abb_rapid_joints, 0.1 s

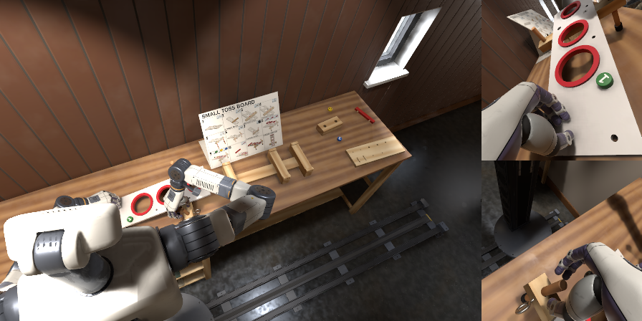R joints 23 51 -47 108 74 -86 -68, 357 -245 156, -3 -29 -95, -37 89 -26, 36, tips 15 21 124, 24 72 125, 7 72 125, -10 40 66, -21 39 59. L joints 33 11 -43 44 93 -55 -86, 542 29 34, -4 -30 -95, -22 93 -28, 14, tips 15 -32 124, 21 -61 125, 4 -62 125, -12 -62 121, -27 -64 109. Torso joints 899. Base. Camera -196 -175 1362, 47 -27 -84, -42 -91 6
T_ROB_R: MoveAbsJ [23.5,51.1,-46.8,107.9,74.4,-85.9,-67.8], vmax, fine, tool0;
T_ROB_R: g_MoveTo 36.3;
T_ROB_R: Set_thumb [15.1,21.0,124.0];
T_ROB_R: Set_index [23.7,72.3,125.4];
T_ROB_R: Set_middle [6.5,72.2,125.2];
T_ROB_R: Set_ring [-9.6,40.2,65.8];
T_ROB_R: Set_little [-21.4,39.4,59.3];
T_ROB_L: MoveAbsJ [33.4,11.3,-42.7,44.1,92.8,-54.9,-86.2], vmax, fine, tool0;
T_ROB_L: g_MoveTo 14.4;
T_ROB_L: Set_thumb [15.2,-32.2,124.5];
T_ROB_L: Set_index [21.3,-61.4,125.5];
T_ROB_L: Set_middle [3.7,-61.8,125.1];
T_ROB_L: Set_ring [-12.5,-61.6,121.4];
T_ROB_L: Set_little [-27.1,-64.1,108.8];
Set_torso [898.8];
Set_base [0.0,0.0,0.0];

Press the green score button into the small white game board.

T_ROB_R: MoveAbsJ [23.6,51.0,-46.8,107.7,74.5,-86.0,-67.9], vmax, fine, tool0;
T_ROB_R: g_MoveTo 30.0;
T_ROB_R: Set_thumb [15.1,26.0,124.0];
T_ROB_R: Set_index [23.7,67.3,125.4];
T_ROB_R: Set_middle [6.6,67.1,125.2];
T_ROB_R: Set_ring [-9.7,40.2,65.4];
T_ROB_R: Set_little [-21.3,39.5,59.3];
T_ROB_L: MoveAbsJ [33.4,10.6,-42.6,42.6,93.0,-54.8,-87.5], vmax, fine, tool0;
T_ROB_L: g_MoveTo 17.2;
T_ROB_L: Set_thumb [14.8,-29.7,125.3];
T_ROB_L: Set_index [21.6,-61.1,125.4];
T_ROB_L: Set_middle [3.4,-61.1,125.3];
